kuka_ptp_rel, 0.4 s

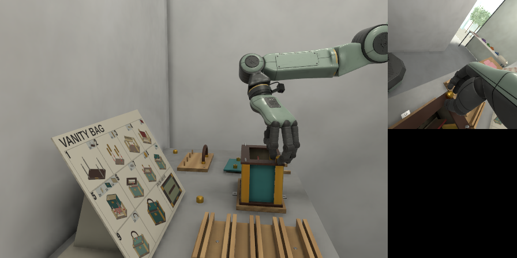R joints -6 50 36 34 -101 -112, 670 165 156, 0 0 -100, -51 86 0, 27, tips 20 33 149, 31 79 149, 8 80 150, -13 48 80. Torso joints 784. Base. Camera 746 968 373, 19 -97 -18, -98 -19 -1

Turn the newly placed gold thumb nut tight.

PTP_REL {A1 0.02, A2 -0.16, A3 0.37, A4 0.03, A5 -0.17, A6 0.09}
GRIP(19.5)
SET_thumb({thumb_x 0.2, thumb_y 5.0, thumb_z 0.0})
SET_index({index_x 0.0, index_y -3.9, index_z 1.0})
SET_middle({middle_x 0.0, middle_y -4.9, middle_z 0.0})
